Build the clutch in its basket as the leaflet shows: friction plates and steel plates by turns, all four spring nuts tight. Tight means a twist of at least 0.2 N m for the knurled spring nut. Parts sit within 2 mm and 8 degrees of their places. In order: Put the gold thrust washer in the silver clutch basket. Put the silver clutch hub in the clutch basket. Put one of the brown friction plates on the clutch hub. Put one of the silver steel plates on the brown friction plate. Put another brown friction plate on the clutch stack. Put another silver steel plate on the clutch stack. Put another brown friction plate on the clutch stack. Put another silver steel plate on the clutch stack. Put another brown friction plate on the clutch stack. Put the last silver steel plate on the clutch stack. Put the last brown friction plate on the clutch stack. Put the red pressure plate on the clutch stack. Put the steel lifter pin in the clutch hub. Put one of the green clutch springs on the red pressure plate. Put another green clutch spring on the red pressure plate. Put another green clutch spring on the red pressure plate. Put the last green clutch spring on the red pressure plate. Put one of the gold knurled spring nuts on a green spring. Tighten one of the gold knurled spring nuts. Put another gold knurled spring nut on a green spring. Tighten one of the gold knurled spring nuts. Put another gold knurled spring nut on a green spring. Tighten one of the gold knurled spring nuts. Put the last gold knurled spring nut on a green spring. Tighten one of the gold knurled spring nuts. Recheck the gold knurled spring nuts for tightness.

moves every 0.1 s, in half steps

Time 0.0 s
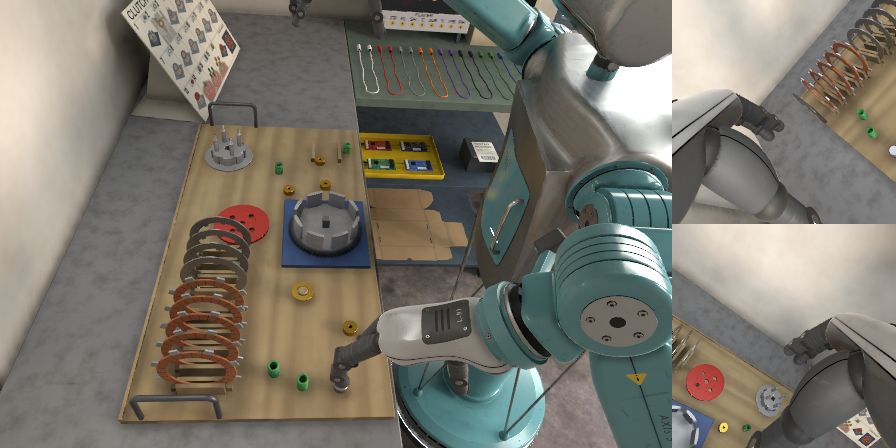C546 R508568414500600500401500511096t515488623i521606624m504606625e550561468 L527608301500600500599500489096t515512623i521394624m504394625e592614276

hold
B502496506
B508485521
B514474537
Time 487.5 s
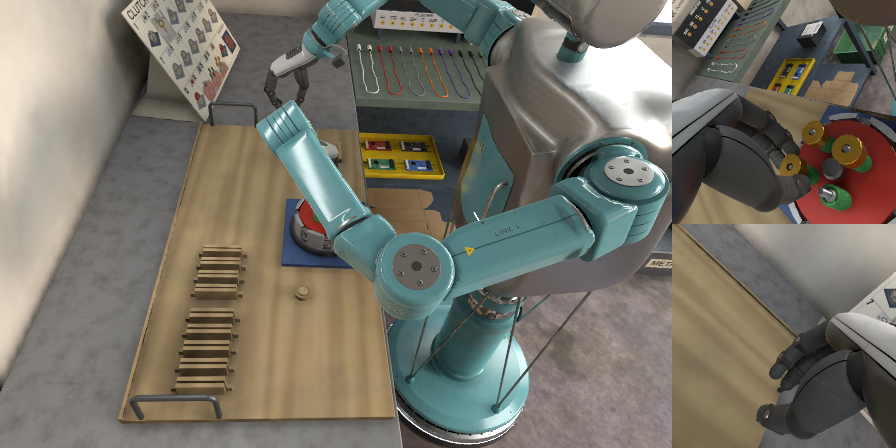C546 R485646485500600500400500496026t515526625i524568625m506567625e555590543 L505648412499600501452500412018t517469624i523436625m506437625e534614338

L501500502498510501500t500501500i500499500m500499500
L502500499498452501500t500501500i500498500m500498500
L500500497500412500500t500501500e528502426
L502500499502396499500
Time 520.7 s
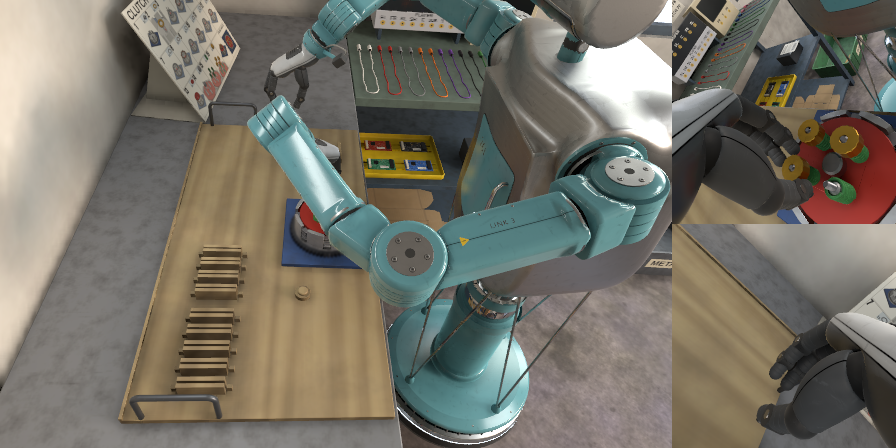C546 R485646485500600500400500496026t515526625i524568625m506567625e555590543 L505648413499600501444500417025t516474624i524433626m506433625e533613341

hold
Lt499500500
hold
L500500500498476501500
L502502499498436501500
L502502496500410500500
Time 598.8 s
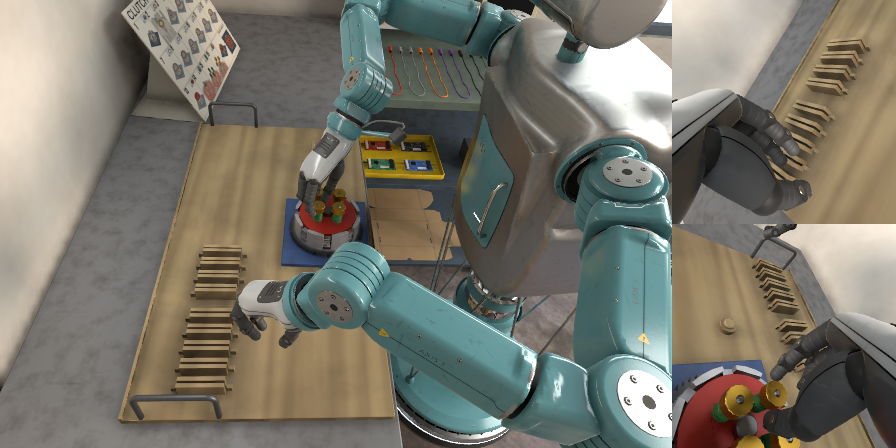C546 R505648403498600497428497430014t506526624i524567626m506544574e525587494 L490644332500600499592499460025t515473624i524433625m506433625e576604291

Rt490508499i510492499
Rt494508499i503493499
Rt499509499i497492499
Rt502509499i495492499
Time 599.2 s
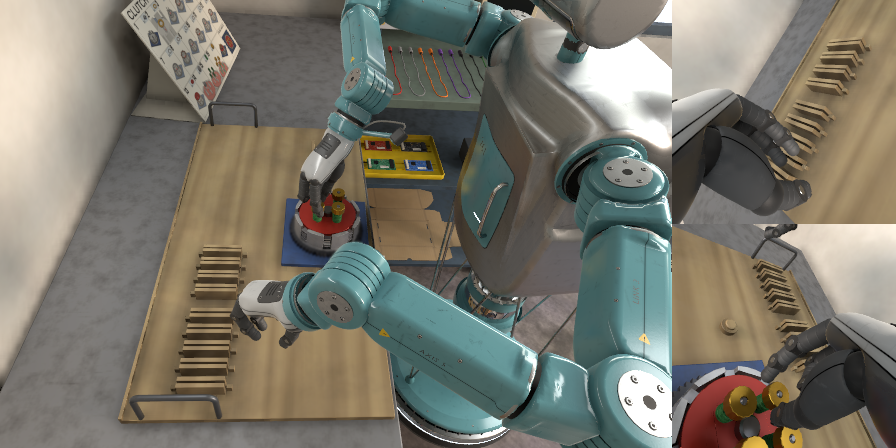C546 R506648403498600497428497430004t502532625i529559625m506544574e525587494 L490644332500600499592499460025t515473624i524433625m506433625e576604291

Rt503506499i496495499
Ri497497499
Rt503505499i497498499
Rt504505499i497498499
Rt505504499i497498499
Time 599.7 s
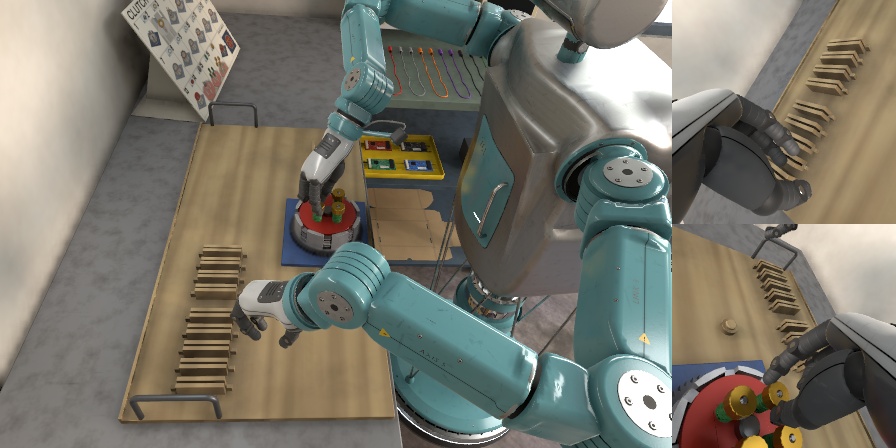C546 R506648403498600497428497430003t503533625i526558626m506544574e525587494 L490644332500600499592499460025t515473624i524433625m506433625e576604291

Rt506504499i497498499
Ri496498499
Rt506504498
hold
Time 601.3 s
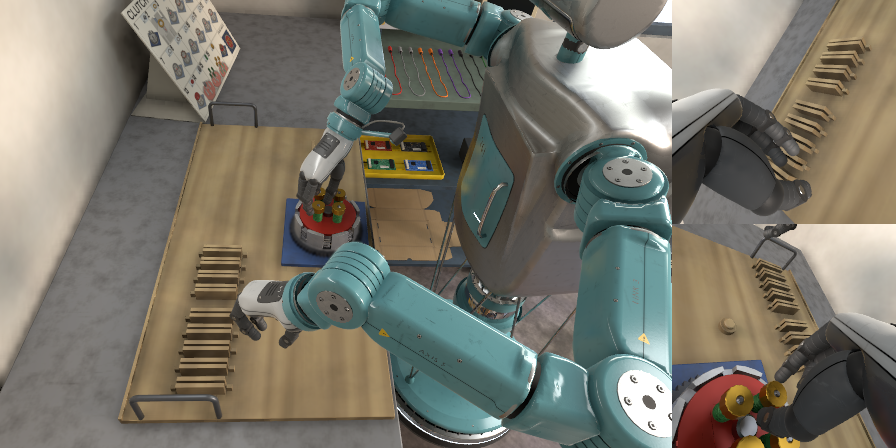C546 R505648403498600497428497430017t514524624i516569625m506544574e525587494 L490644332500600499592499460025t515473624i524433625m506433625e576604291

R500494500t501498500
R500488500
R500482500
R500480500
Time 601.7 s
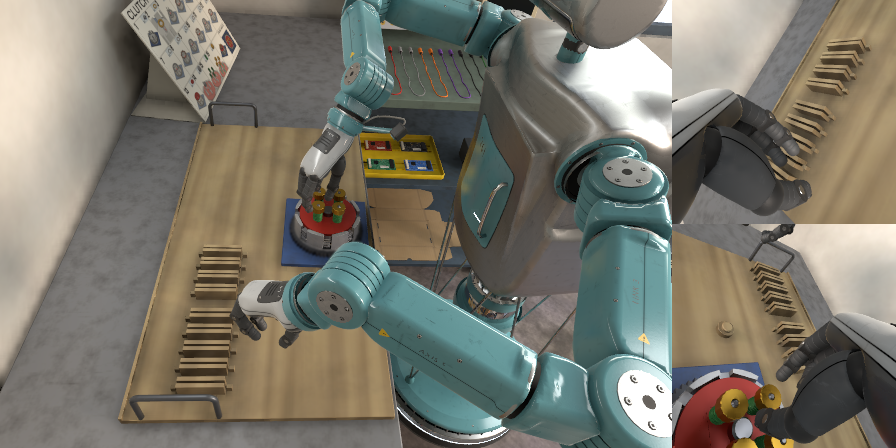C546 R505645403498600497428496430020t515522624i516571626m506544574e525585494 L490644332500600499592499460025t515473624i524433625m506433625e576604291

R500482500
R500486500
R500492500
hold
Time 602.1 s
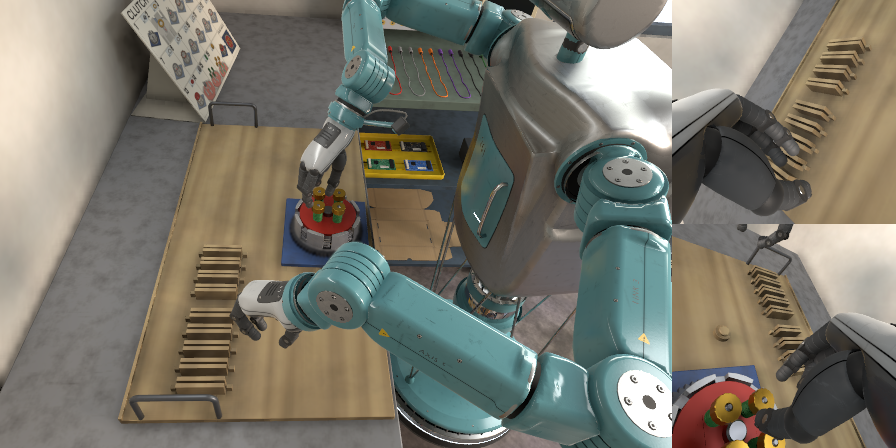C546 R505642403498600497428496430020t515522624i516571626m506544574e526584494 L490644332500600499592499460025t515473624i524433625m506433625e576604291

hold
R500500500
Rt500496501i500505501m500500505
Rt500486502i502516502m499504521
Rt500475501i505525501m498525543
Rt501472498i507527498m499548545
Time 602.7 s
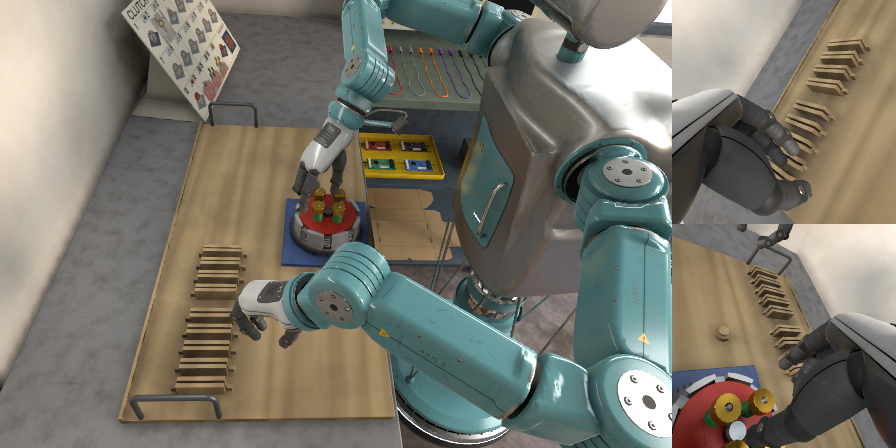C546 R505642403498600497428497430056t515503626i519593628m505555609e526584494 L490644332500600499592499460025t515473624i524433625m506433625e576604291

Rt501479496i506518496m501556527
Rm502534508
Rm502520500
Rt500498500
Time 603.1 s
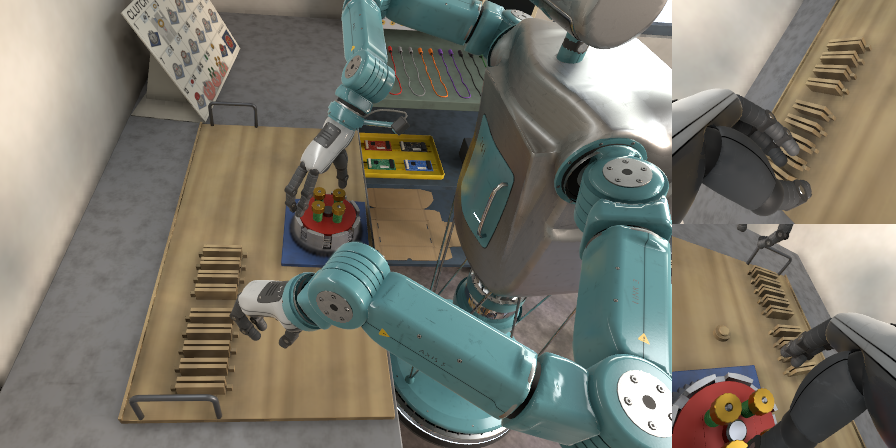C546 R505642403498600497428497430096t515488623i523602626m506601626e526584494 L490644332500600499592499460025t515473624i524433625m506433625e576604291

hold
Rm500501499
hold
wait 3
R500498500500496500500t500507502i501500500m500497501
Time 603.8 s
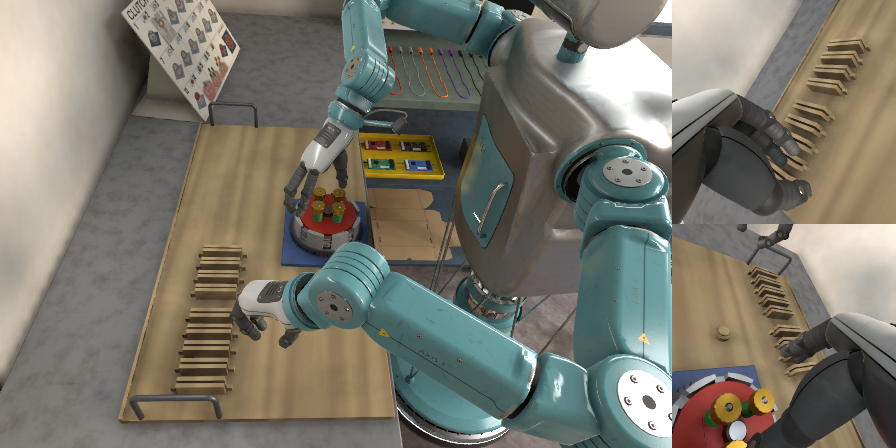C546 R505642403498600497429497430096t515488623i523602626m507606625e526584494 L490644332500600499592499460025t515473624i524433625m506433625e576604291

R500498500500490500500t500513502i501495500m500491501
R497498500502482499500t500515501i500491500m500488500
R497498500502474499500t500511500i500494499m500489500
R499496498502470499500t499509499i500497498m500489499
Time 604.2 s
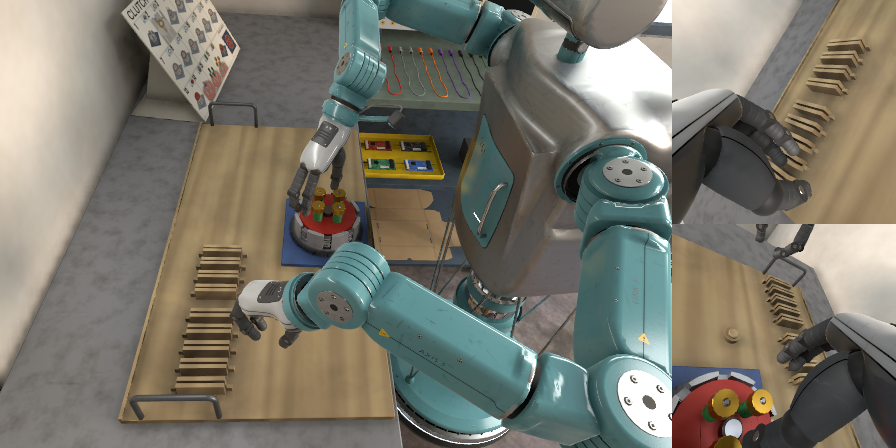C546 R505642403499600498440498420073t516504625i523592626m507593626e526584496 L490644332500600499592499460025t515473624i524433625m506433625e576604291

R500498500502468499500t499511500i500495499m500488500
R498502501503470500500t500513500i500490500m500488500e501500504
R497508500503474500500t500512500i500489500m500488500
R499510498502482499500t500509500i500490500m500488500
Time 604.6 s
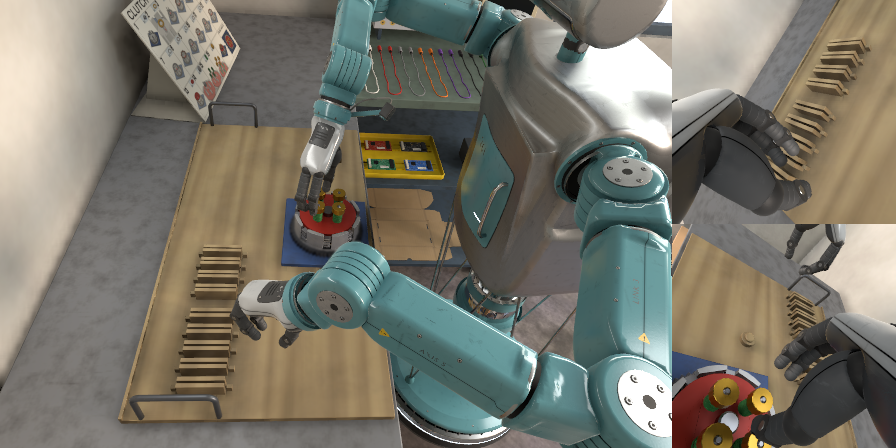C546 R505643403500600500458499409047t515518625i523581626m507578625e526585497 L490644332500600499592499460025t515473624i524433625m506433625e576604291

R500510500502490499500t500509500i500489500m500489500
Rt500502500i500488500m500495500
R500504500500498500500t500503500i500494500m500496500
R500502500t500501500
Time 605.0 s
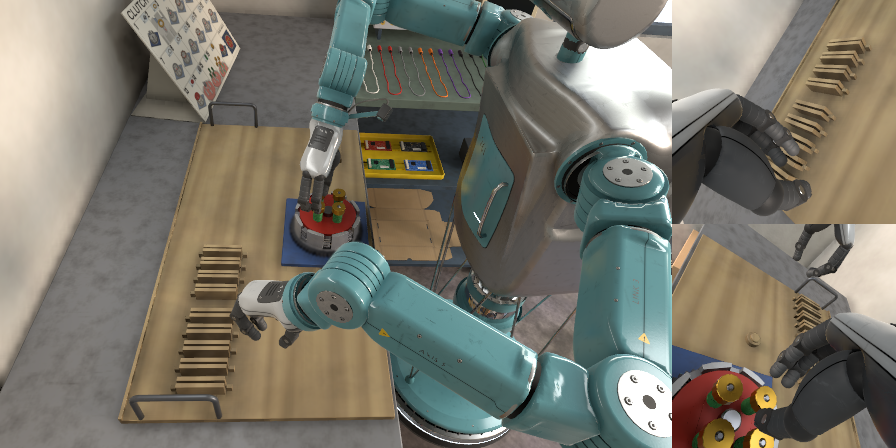C546 R505644403500600500461500408032t515523625i523570626m507569625e526587496 L490644332500600499592499460025t515473624i524433625m506433625e576604291

Rt500506499i500498499m500496499
Rt500503500i500497500m500498500
R500504500t500503499i500497499m500498499
R500508500t500500501i500499500m500500501
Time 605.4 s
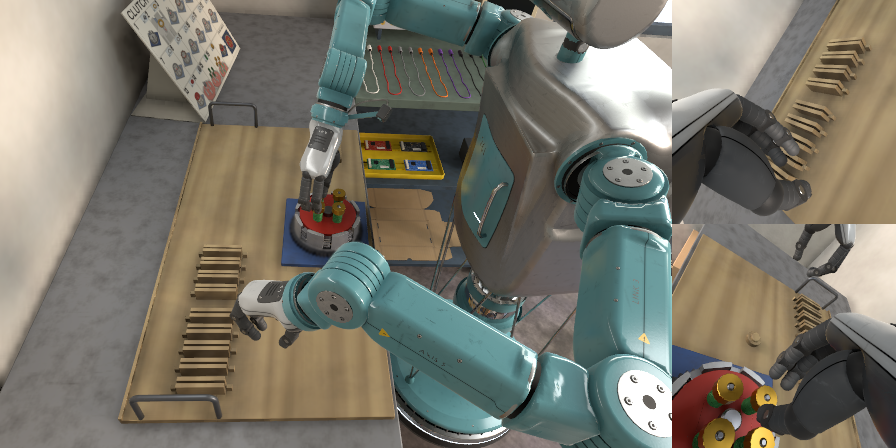C546 R505644403500600500461500408025t515527624i523567625m506566625e526587497 L490644332500600499592499460025t515473624i524433625m506433625e576604291

R502514499t500500501i500499500
R502518499500502500500t500499500m500501500
R500516500
R500512500
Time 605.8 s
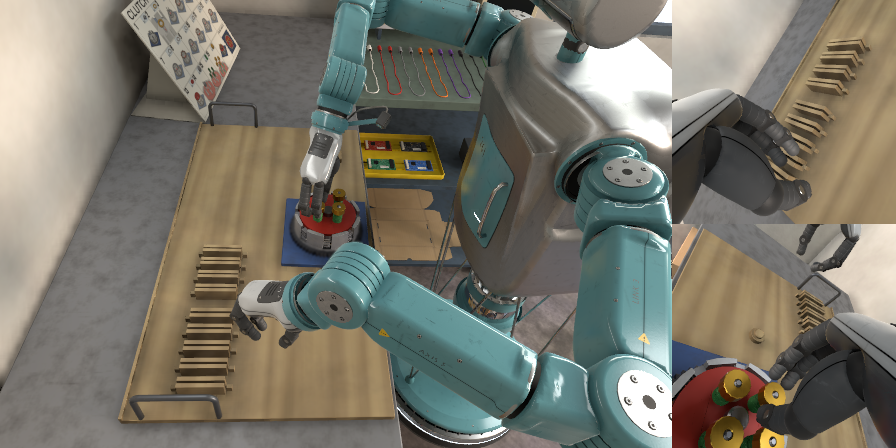C546 R505647403500600500460500408026t515526624i523567625m507567625e525588496 L490644332500600499592499460025t515473624i524433625m506433625e576604291

hold
hold
hold
Rt500504500i500495500m500496500
hold
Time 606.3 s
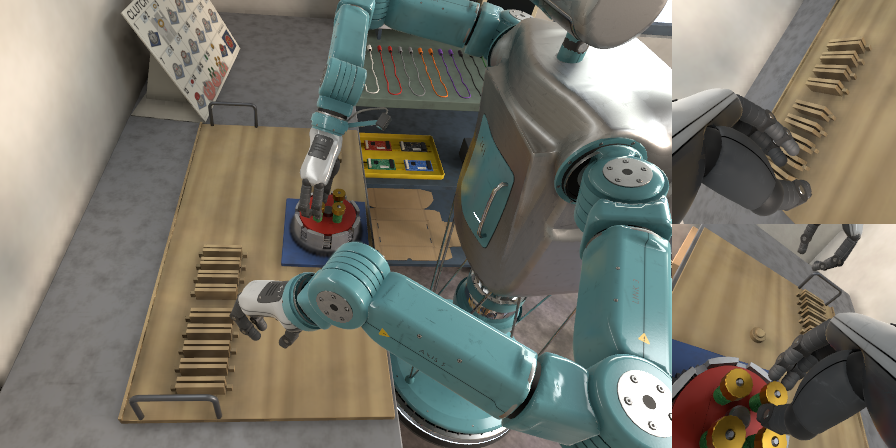C546 R505648403500600500460500408024t515527624i524566625m507567625e525589496 L490644332500600499592499460025t515473624i524433625m506433625e576604291

Rt500501500i500495500m500496500
R500500500t500499500i500495500m500496500
Ri500499500m500495500
Rt501507499i500497499m500498499
Rt502520495i499492497m499494497
Rt502525492i498489496m499492496
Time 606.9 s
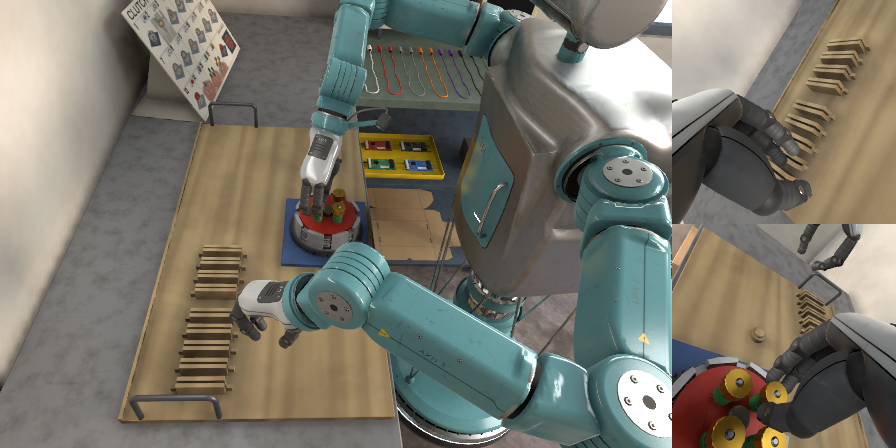C546 R505648403500600500460500408018t515529624i524561625m506562625e525589496 L490644332500600499592499460025t515473624i524433625m506433625e576604291

R500500500500518500500t502522492m499491496e499508498
R500500500500554500500t502523492i498487496m500489496e497508490
R500500500500578500500m500489495
R500500500500586500500t504523492i498487495m500488495
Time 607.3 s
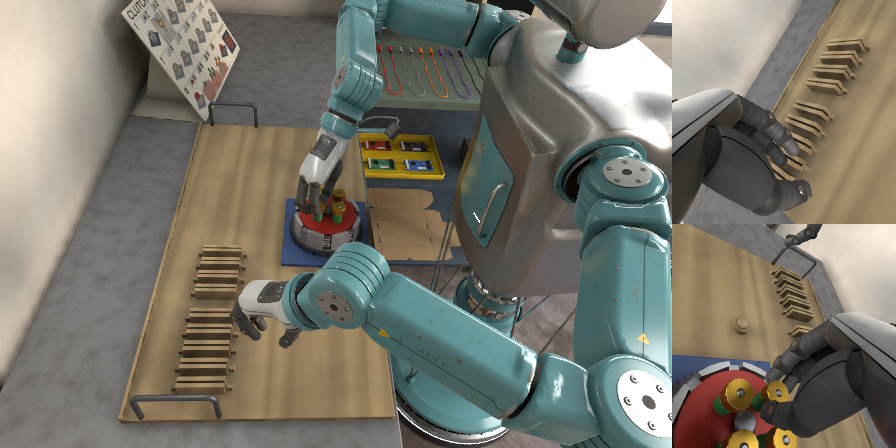C546 R505648403500600500432500426016t513531624i525560625m506562625e525590494 L490644332500600499592499460025t515473624i524433625m506433625e576605291

R500500500500590500500t506525491i497487495m499487494
R500500500500590500500
R500500500501570502500t508528489i496486495m499485493e499490442
R500500500501534502500t509531487i496485494m499484492
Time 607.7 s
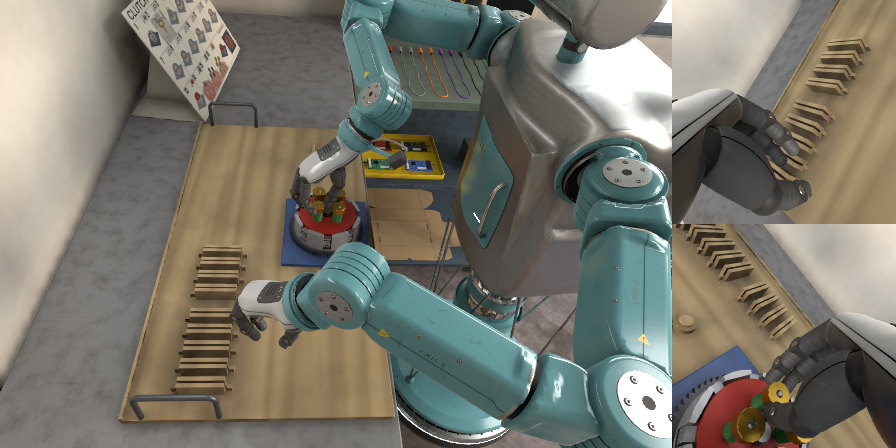C546 R505648403500600500403500477015t510531624i524559625m506563625e524589481 L490644332500600499592499460025t515473624i524433625m506433625e576604291

R500500503t511531487
hold
Rt512531487
R500500500500500500500
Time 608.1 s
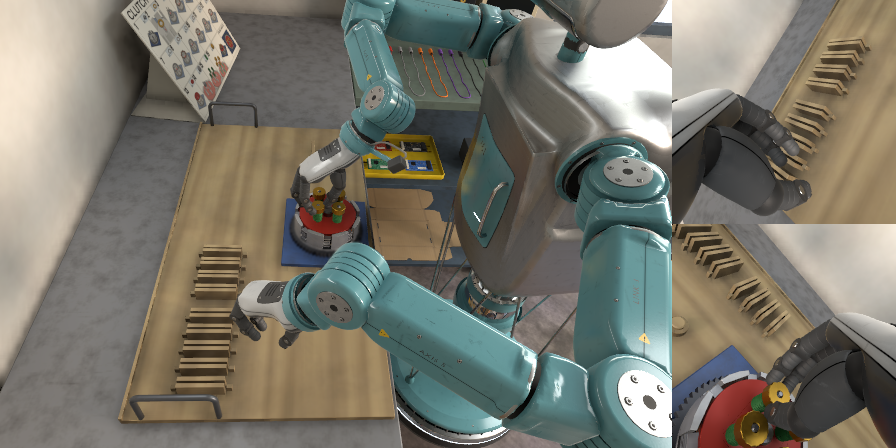C546 R505648403499600500402499481015t510531624i523559625m506562625e524588480 L490644332500600499592499460025t515473624i524433625m506433625e576604291

hold
Rt513531487
hold
Rt508520494i499491497m500490496
Rt501503499i500498499m500498499
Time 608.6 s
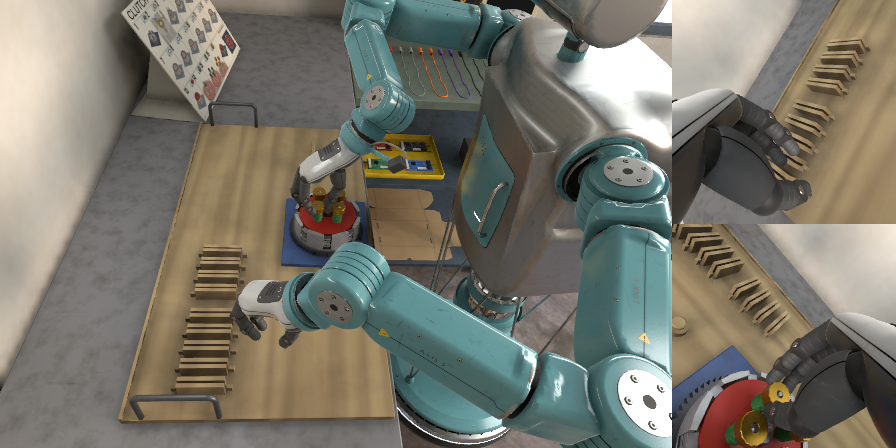C546 R505648403499600500402499481015t511531624i524559625m506562625e524588480 L490644332500600499592499460025t515473624i524433625m506433625e576604291

Rt499499500i500501500m500501500
Rt500499500i499502500m500501500
Rt501499500i499502500m500502500
Rt501498500i499502500m500502500
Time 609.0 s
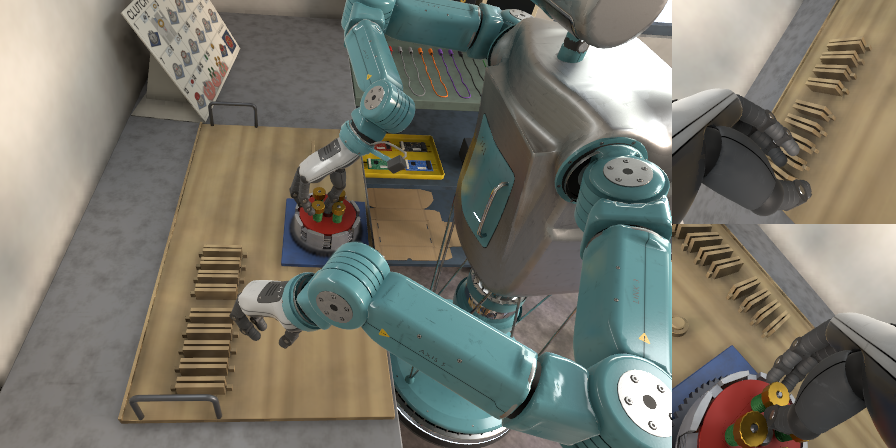C546 R505648403500600500402499481019t509529624i524561625m506564625e524588480 L490644332500600499592499460025t515473624i524433625m506433625e576604291

Rt501496500i500504500m500504500
Rt501495500m500502500
Rt501495500m499500500
Rt501495500m500499500
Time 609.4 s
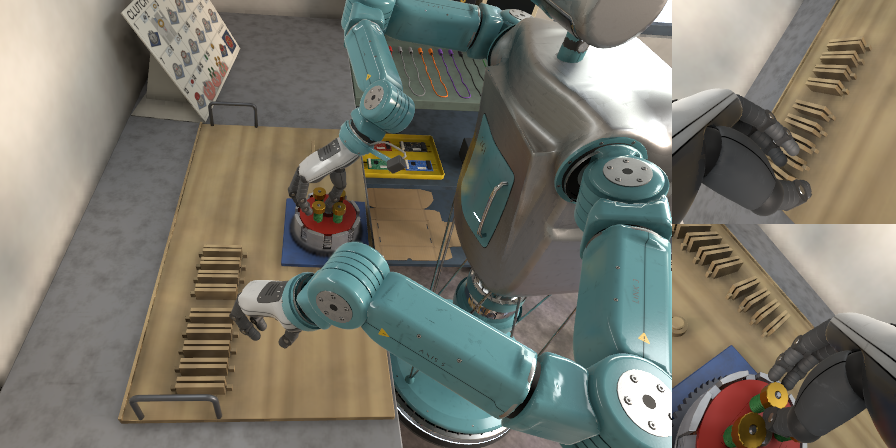C546 R505648403500600500402500481024t510527623i523565625m506567625e524588480 L490644332500600499592499460025t515473624i524433625m506433625e576604291

Ri500499500
Rt501495500i500499500
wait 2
Rt500495501
hold
Rt501494502
hold
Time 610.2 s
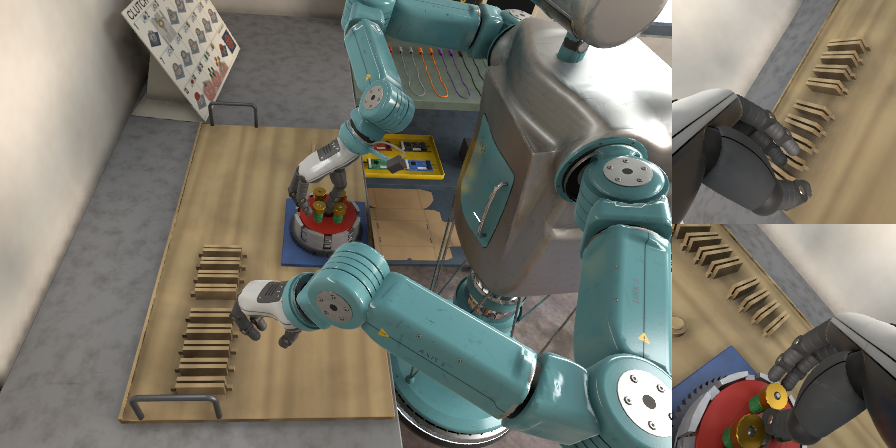C546 R505648403499600500402499481025t510525623i523565625m506567625e524588480 L490644332500600499592499460025t515473624i524433625m506433625e576604291

R503500500502484499500
R504500502502448499500
R504502502499418498500t500495500
R500500503499406498500t500497500e505508567
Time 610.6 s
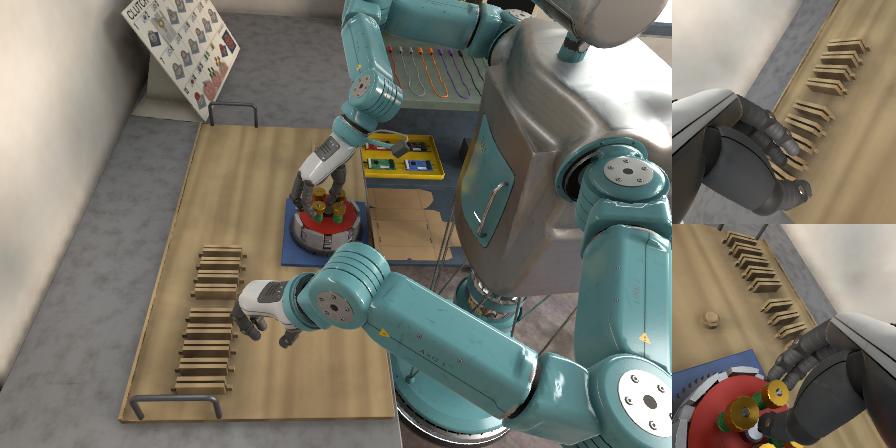C546 R505648403500600501413501450030t511521624i523565625m506567625e524589488 L490644332500600499592499460025t515473624i524433625m506433625e576604291

R498500501500406500500t501503500i500502500
R500498500500410500500t502505500
R499498498497424500500
R494498499496456501500t500504500e502508512
